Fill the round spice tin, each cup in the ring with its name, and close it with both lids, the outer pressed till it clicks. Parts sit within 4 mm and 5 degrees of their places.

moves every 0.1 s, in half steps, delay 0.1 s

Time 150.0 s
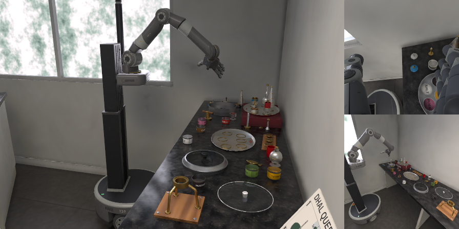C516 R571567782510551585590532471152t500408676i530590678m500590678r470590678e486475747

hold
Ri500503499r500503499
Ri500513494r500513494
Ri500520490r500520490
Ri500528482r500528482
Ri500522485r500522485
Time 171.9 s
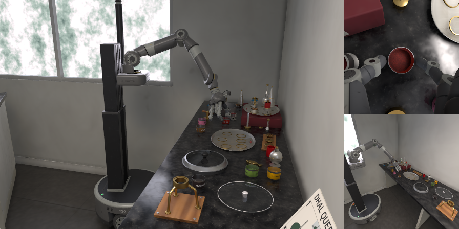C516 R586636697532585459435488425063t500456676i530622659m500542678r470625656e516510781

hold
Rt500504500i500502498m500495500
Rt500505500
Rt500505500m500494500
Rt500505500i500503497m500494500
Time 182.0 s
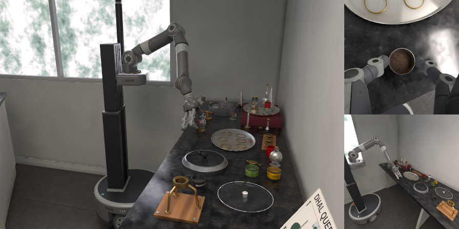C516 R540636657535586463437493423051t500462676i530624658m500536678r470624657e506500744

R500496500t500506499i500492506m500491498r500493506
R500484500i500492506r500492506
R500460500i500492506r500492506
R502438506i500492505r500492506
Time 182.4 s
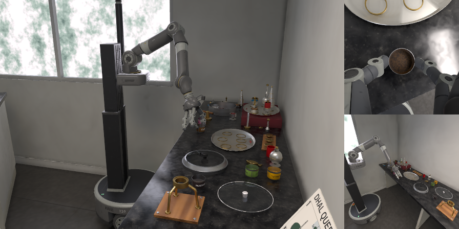C516 R541632657535586463437493423049t500463676i530615665m500535678r470615665e504496745

R510420516i500492505r500492505
R523418535i500492505r500493505
R537434557501498502500i500492505r500495503
R549456574i500493504r500495503
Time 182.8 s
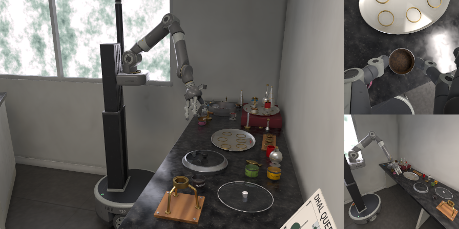C516 R545615664535586463438492422049t500463676i530605671m500535678r470607671e496483752

R554476583500498500500r500498501
R555486585500498500500r500498501
R554494583500498500500
R555498585500498500500
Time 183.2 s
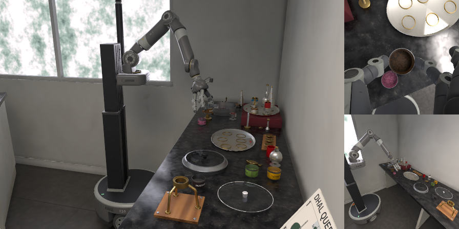C516 R556611681536586464439492421049t500463676i530601673m500535678r470604672e496480762

R555500587500498500500r500498501
R557500586500498500500
R557500584500498500500
R555500585500498500500r500498501
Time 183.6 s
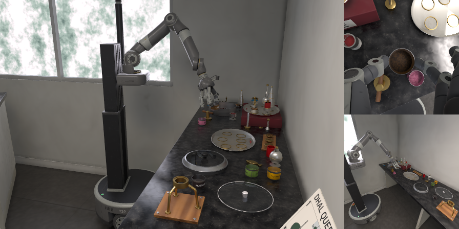C516 R570611702536586465440493420049t500463676i530601673m500535678r470602673e501484784

R555500585500498500500
R555500587500498500500
R555500587500498500500
R557500584500498500500
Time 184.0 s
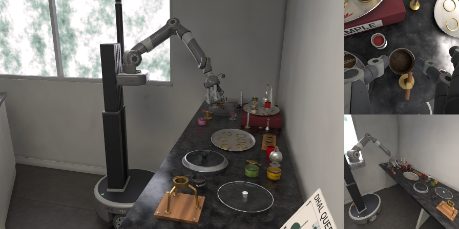C516 R583611721536586465441492420049t500463676i530601673m500535678r470601674e503493803

R557500584500498500500
R555500585500496500500
R555502585
R553508579499498498500
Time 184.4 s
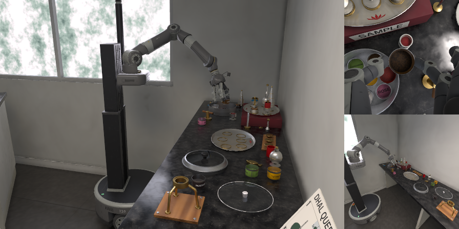C516 R595611740537587466443492419049t500463676i530601673m500535678r470601674e502504818

R546516571499498498500
R535524553
R521528531
R509526514
